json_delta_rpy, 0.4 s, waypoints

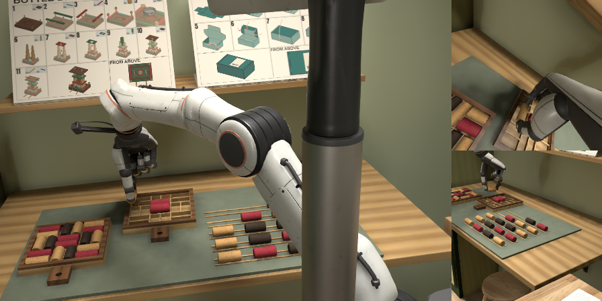R 756 314 90, -12 2 -99, 98 -15 -12, 28, tips 21 34 176, 21 101 178, 9 64 89, -14 60 80, -31 60 72. Base. Camera -401 340 629, 90 -23 -36, -27 -96 -6

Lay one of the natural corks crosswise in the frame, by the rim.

{"arm": {"position": {"x": 2.4, "y": -1.0, "z": -36.3}, "rotation": {"roll": -0.1, "pitch": 0.1, "yaw": 1.0}, "grip": 0.09, "thumb": {"thumb_x": 1.0, "thumb_y": 14.1, "thumb_z": -3.0}, "index": {"index_x": 1.7, "index_y": -13.8, "index_z": -2.9}, "middle": {"middle_x": 0.0, "middle_y": 0.0, "middle_z": -0.1}, "ring": {"ring_x": -0.2, "ring_y": -0.3, "ring_z": 0.2}, "little": {"little_x": 0.5, "little_y": 0.0, "little_z": 0.0}}, "base": {"forward": 0.0, "left": 0.1, "turn_left": 0.0}}
